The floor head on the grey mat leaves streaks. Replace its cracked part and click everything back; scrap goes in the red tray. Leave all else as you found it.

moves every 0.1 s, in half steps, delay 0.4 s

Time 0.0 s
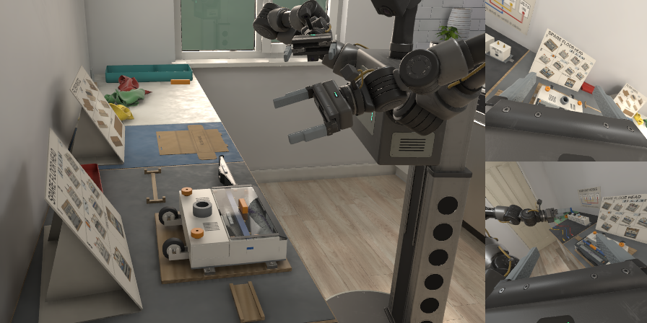C521 R546557596477518404404511525110e526546714 L522574498405529490479465591110e642521490

hold
B501500504
B505500515
B509500530
L499502496 B513501544
B517501556
R502500496 B520501564
R500500497 L502500499 B521501569
B522501572
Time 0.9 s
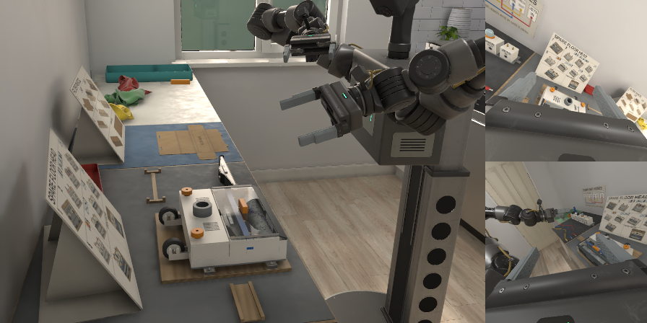C521 R545557591483518403402511519110e520545709 L527574492406529484474465590110e646521491

B522502572
B521501569
B519501561
B516501550
L500498503 B512501539
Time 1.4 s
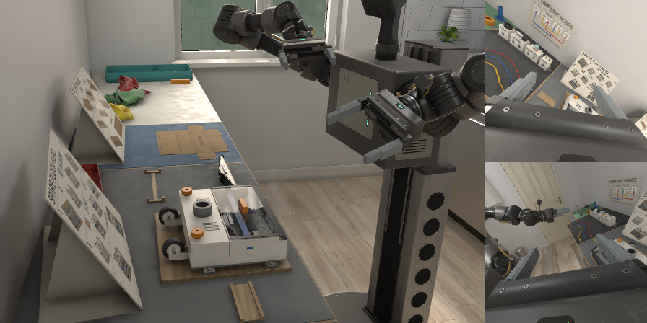C521 R545557569508518402401511494110e492546679 L552574469413529461452465581110e667522497

B507500524
R501498504 L498498504
hold
hold
L498500501
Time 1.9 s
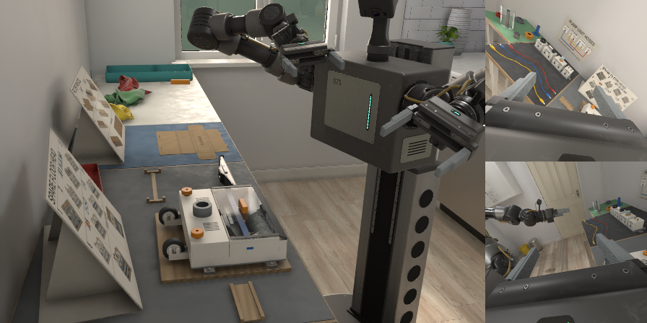C521 R548558552527519406404511475110e474546647 L575574455422529445437465570110e683522507

hold
hold
hold
R500500503
hold
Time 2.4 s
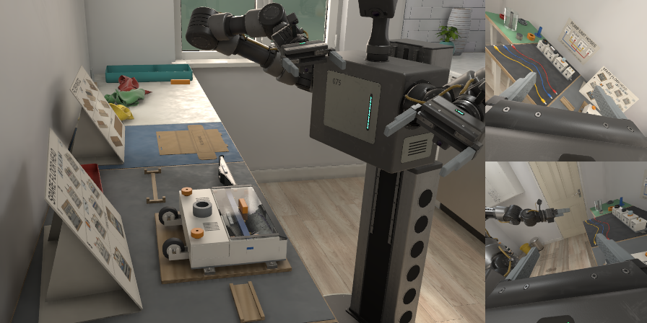C521 R548557552528518406404511474110e473545645 L576574455422529444437465569110e684522508

hold
hold
R488510507504500502460 L497510500504500502500
R474524516511500504460 L492524499511502504500
R455540527521500506460 L483542499521504509500
R442554536529500510460 L475556498527506511500
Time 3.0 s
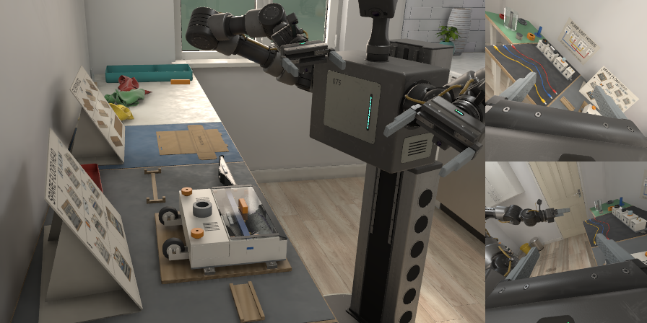C521 R548557552528518406404511474110e473545645 L576574455422529444437465569110e684522508

R429564544533500511460 L469568500533508511500
R423570549537500513473 L460574505536512512500
R420572551539500512500 L452574514536514512500
R419572553539500512500 L441572523535516510500
R419572553537500513500 L432566534532518507500e458566428
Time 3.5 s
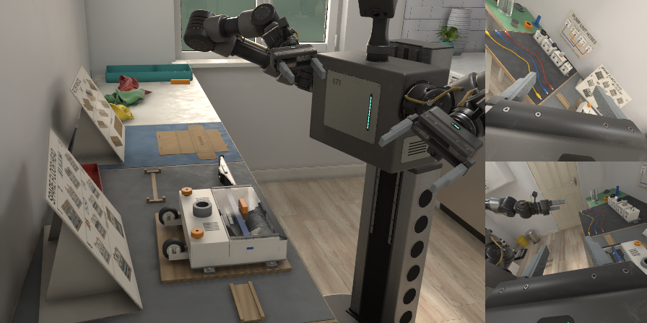C521 R540565557527531409404510476063e470549654 L573582455420532450441453566110e684528500

R420572551538500515500 L422562547529522504500e452576428
R423568552537500513500 L420552557526526499500
R426562549536500512500e505496522 L421542561520526499500e456620435
R444548539528500508500e504494515 L436530554514522498500e466640450
R462532527519500507500 L463516534509514498500e477650470
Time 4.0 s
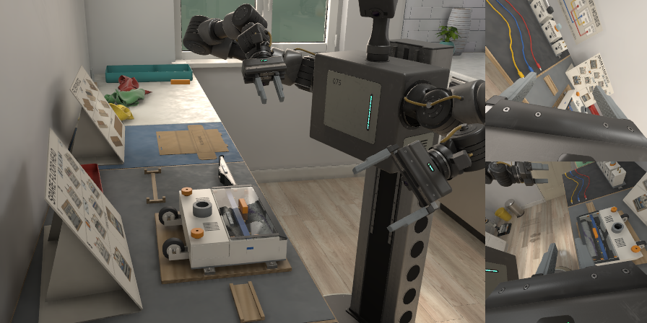C521 R520583570521561424403507478036e468554670 L559600459411536471454430554110e678546481

R476522518512500505500 L481508518506508498500e479654484
R479520515512500505500 L481506521504508499500e460644489
R477520516511500504500 L473506528503510497500e446610488
R474520516511500504500 L472510526503510497500e448566491
R471522519512500505500 L469508529503510497500
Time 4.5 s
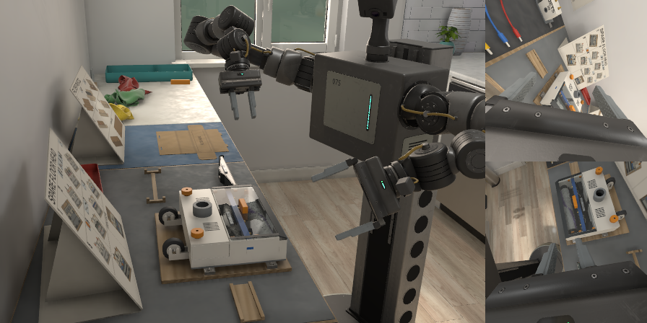C521 R504597581516581443402504479036e469554676 L542610472408540495463422550110e668577467

R459534529519500507500e506484500 L456514550505516493500
R447546537525500508500e511470504 L440516574505526491500
R447542534523500509500e511468501 L428516592504532489500
R459530526518500506500e507478496 L428514597500532487500
R480514514e502492496 L435512597496532485500
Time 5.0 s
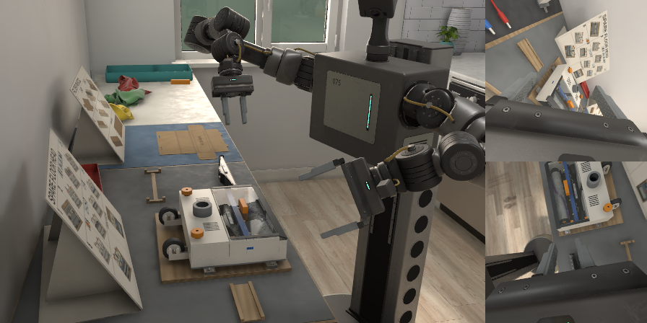C521 R498602585512587452402502479036e469554676 L536612478409541503466420550110e657602464

R495506507 L442510596492532481500e364484500
L451510594488532479500e378454498
L458510587483530480500e392428499
L465510576479526481500e402418504
L474508566475524479500e401414513
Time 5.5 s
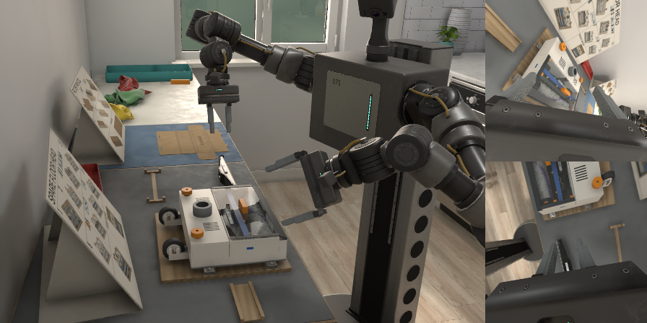C521 R487611592508594466402501479036e471548676 L519616500417550526471423557110e624612462

L483506554472520479500e409410519
L484504543470518480467e418402524
L487504532469514482500e428400532
L492504522467512483500e436402536
L494502515465510483500e439398543
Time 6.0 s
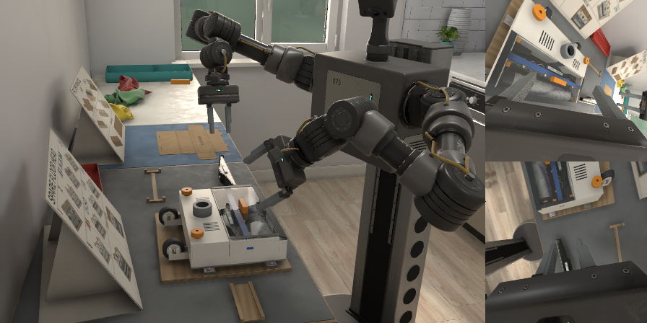C521 R487611592508594466402500479036e471549676 L508619521436568536475438575110e596596462

L496504508465508483500e444396552
L497504503463506484500e451398557
L497506500464504486500e455406561
L497522500468504487500e453434563
L494540502473504489500e454460557
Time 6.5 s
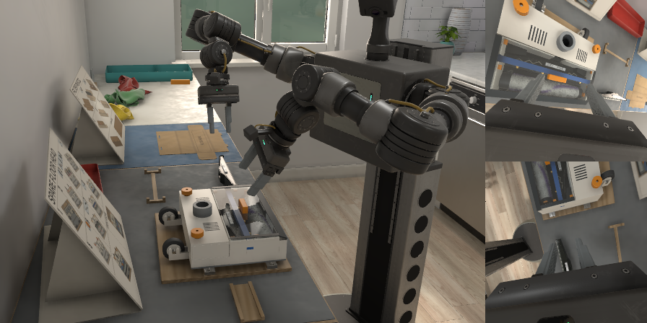C521 R487611592507594466402500479036e470549676 L505620529453586521478466591077e577571471

L493548504482502494500e464480544
L494540505e478488526
L498524501e492494512
R502498499501500502500 L501508502500500500500e497500503
Le500502500
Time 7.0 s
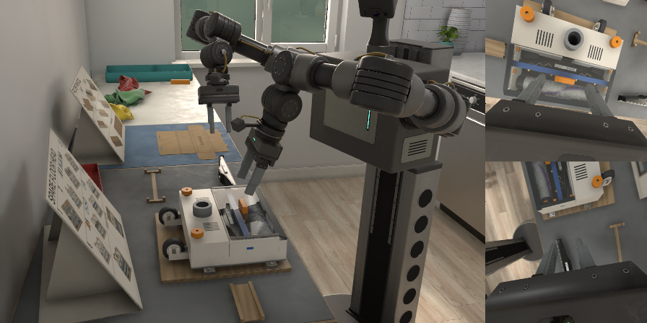C521 R488611592508594466402500479036e471549676 L504625529465593496480496598077e565551485

hold
hold
L500510500500500500492
L500522500
L500532500
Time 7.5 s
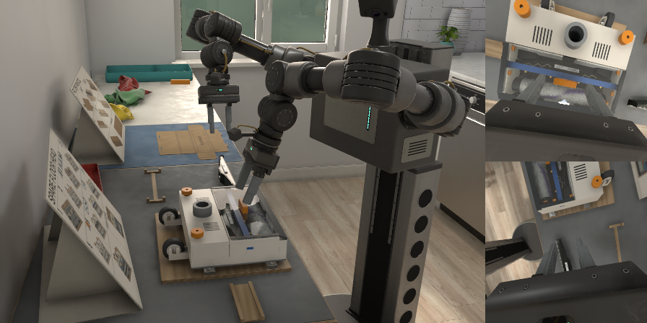C521 R487611592507594467402500479036e471548675 L503630530465594493480500598077e562550489

R500500500 L499532498
L500526500
L500516500
L501508502
hold
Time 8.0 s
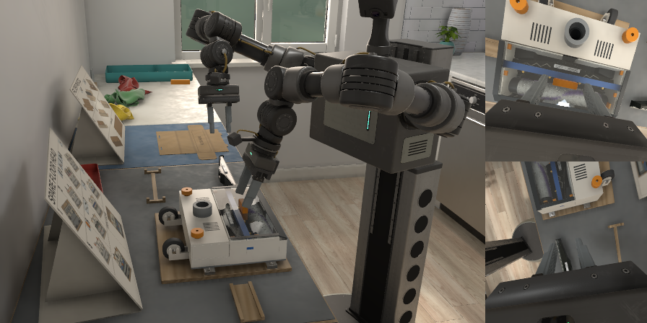C521 R487611592507594467402500479036e471548675 L503634530466594493480500598069e561552488

L502500499
L502500499500500500460
L500500500500500500460
L500500500500500500460
L500500500500500500460
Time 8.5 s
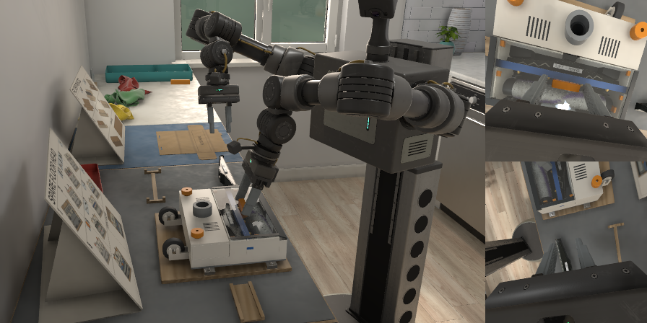C521 R487611592507594467402500479036e471548675 L503638530466594493480500598069e560555488

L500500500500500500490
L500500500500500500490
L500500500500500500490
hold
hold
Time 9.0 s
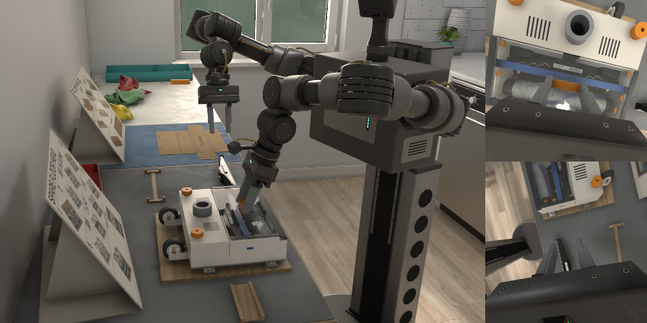C521 R487611592507594467402500479036e471548675 L503638530466594493480500598049e561555488

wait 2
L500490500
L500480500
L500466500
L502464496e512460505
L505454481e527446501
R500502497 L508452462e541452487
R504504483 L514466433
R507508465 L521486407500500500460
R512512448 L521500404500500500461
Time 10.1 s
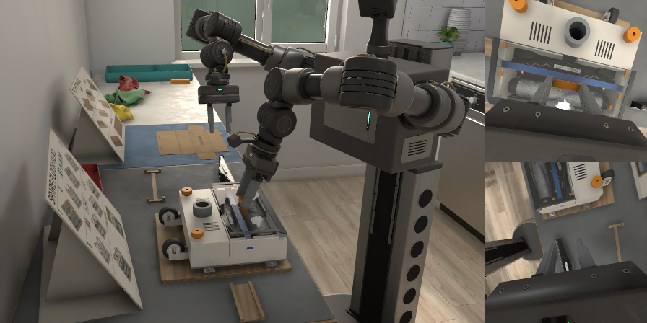C521 R487611592507594467402500479036e471548675 L503633529465594493480500598051e562551488

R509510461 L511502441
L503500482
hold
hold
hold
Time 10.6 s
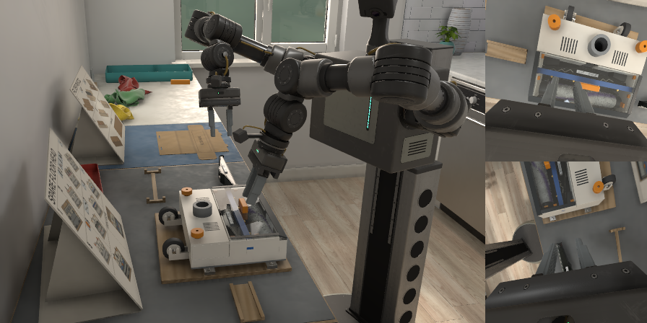C521 R489613586507594467402500479036e470549669 L507627512465594493480500598022e576547479

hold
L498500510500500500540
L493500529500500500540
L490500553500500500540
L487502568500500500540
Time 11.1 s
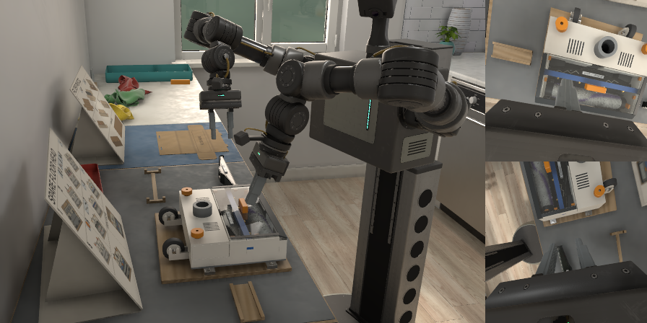C521 R489613585507594467402500479036e470549667 L507626510465594493480500598000e577547478

L487508571500500500540
L487516566500500500529
L492522546
L495524525
L499518508
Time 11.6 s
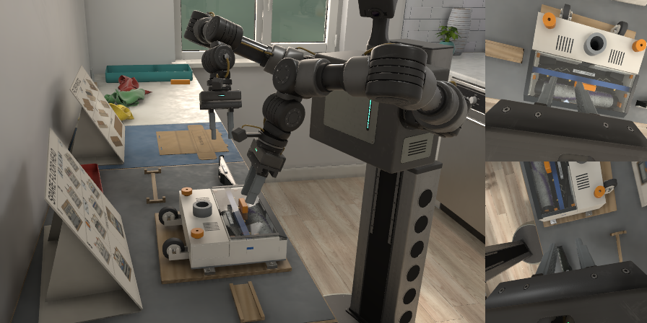C521 R489613584507594467402500479036e470549667 L505627519465594493480500598044e571546483

hold
hold
hold
hold
L500514500502500499496
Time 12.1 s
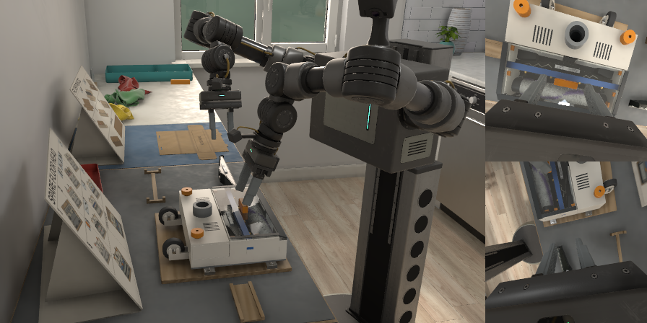C521 R489613584507594467402500479036e470549667 L503632529466594493480500598073e563548489

L498528501
L498532501
L500524503
L501512502
hold
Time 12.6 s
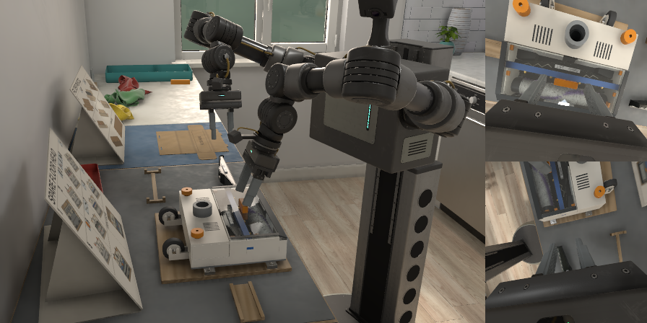C521 R489613584507594467402500479036e470549667 L503633529466594493480500598069e563549489

hold
L500500500500500500460
L500500500500500500460
L500500500500500500460
L500500500500500500460
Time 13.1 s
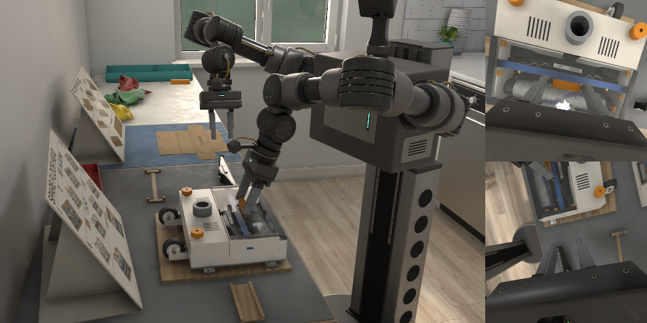C521 R489613584507594467402500479036e470549667 L503638530466594493480500598069e561553489

L500500500500500500460
L500500500500500500490
L500500500500500500490
L500500500500500500490
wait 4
L500490500e503488503
L500480500e505480503
L500470500e508476504
L503466497
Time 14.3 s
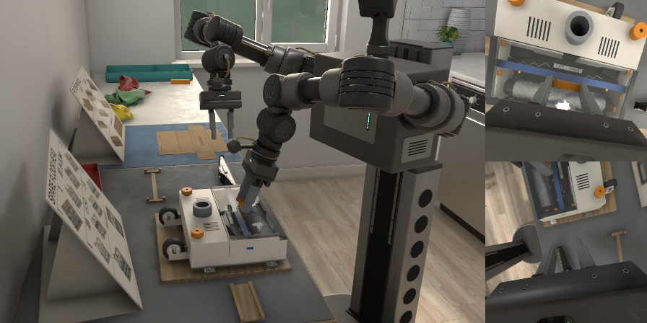C521 R489613584507594467402500479036e470549667 L503638530466594493480500598049e561553489

L506456482
R500500497 L508450462
R504502486 L513464432
R507508471 L518484406
R512514448 L522498393
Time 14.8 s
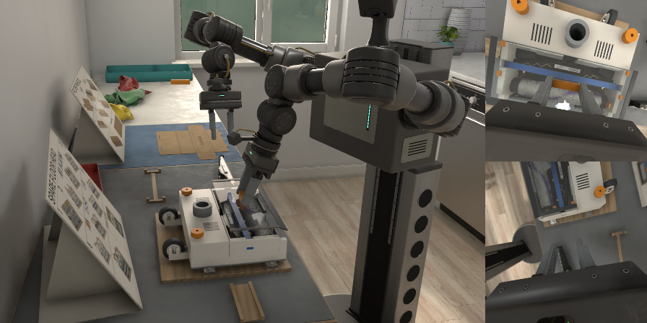C521 R489613584507594467402500479036e470549667 L504632529466594493480500598049e563549489

R515518427 L522502390e571514445
R519522414 L524502391e569514452
R520524405 L523500394e566514457
R521526404 L523500394e563516463
R520526402 L522502393e560516468
